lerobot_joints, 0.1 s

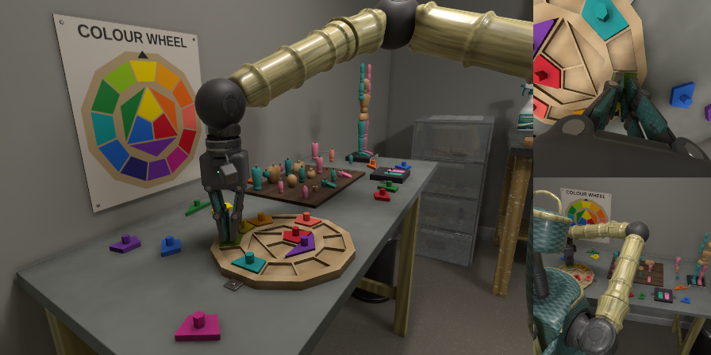R joints 111 -7 71 94 -69 -69 -48, 564 327 44, 0 0 -100, 63 78 0, 8. Torso joints 511. Base. Camera 62 570 297, 80 -53 -27, -56 -83 -4
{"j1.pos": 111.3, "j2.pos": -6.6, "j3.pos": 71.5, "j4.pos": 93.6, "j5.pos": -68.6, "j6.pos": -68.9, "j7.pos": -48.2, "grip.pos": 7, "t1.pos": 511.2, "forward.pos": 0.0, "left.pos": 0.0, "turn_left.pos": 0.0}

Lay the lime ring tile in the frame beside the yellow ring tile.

{"j1.pos": 111.2, "j2.pos": -6.6, "j3.pos": 71.4, "j4.pos": 93.6, "j5.pos": -68.7, "j6.pos": -68.8, "j7.pos": -48.1, "grip.pos": 20, "t1.pos": 511.1, "forward.pos": 0.0, "left.pos": 0.0, "turn_left.pos": 0.0}
